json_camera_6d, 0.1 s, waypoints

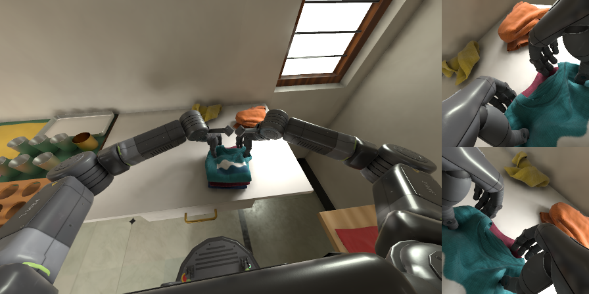R 93 14 639, -11 75 65, -31 -64 70, 44, tips 15 17 124, 21 76 125, 4 75 125, -13 74 122, -28 76 110. L -18 15 637, 12 75 65, -24 66 -71, 43, tips 15 -17 124, 21 -76 125, 4 -74 125, -13 -74 122, -28 -76 109. Base. Head -8 48. Camera 1381, 0 -64 -77
{"right": {"position": [0.093, 0.014, 0.639], "rotation": [-0.944, 0.124, -0.306, -0.311, -0.645, 0.698], "gripper": 0.044, "thumb": [0.015, 0.017, 0.124], "index": [0.021, 0.076, 0.125], "middle": [0.004, 0.075, 0.125], "ring": [-0.013, 0.074, 0.122], "little": [-0.028, 0.076, 0.110]}, "left": {"position": [-0.018, 0.015, 0.637], "rotation": [0.963, 0.072, -0.259, -0.241, 0.659, -0.713], "gripper": 0.043, "thumb": [0.015, -0.017, 0.124], "index": [0.021, -0.076, 0.125], "middle": [0.004, -0.074, 0.125], "ring": [-0.013, -0.074, 0.122], "little": [-0.028, -0.076, 0.109]}, "base": [0.000, 0.000, 0.000], "head": [-0.140, 0.837]}

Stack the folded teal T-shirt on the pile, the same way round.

{"right": {"position": [0.091, 0.008, 0.643], "rotation": [-0.946, 0.112, -0.305, -0.300, -0.657, 0.691], "gripper": 0.043, "thumb": [0.015, 0.017, 0.124], "index": [0.021, 0.076, 0.125], "middle": [0.004, 0.076, 0.125], "ring": [-0.012, 0.076, 0.121], "little": [-0.028, 0.077, 0.110]}, "left": {"position": [-0.017, 0.010, 0.641], "rotation": [0.963, 0.072, -0.258, -0.240, 0.660, -0.712], "gripper": 0.043, "thumb": [0.015, -0.017, 0.124], "index": [0.021, -0.075, 0.125], "middle": [0.004, -0.077, 0.125], "ring": [-0.013, -0.076, 0.121], "little": [-0.028, -0.078, 0.109]}, "base": [0.000, 0.000, 0.000], "head": [-0.147, 0.835]}
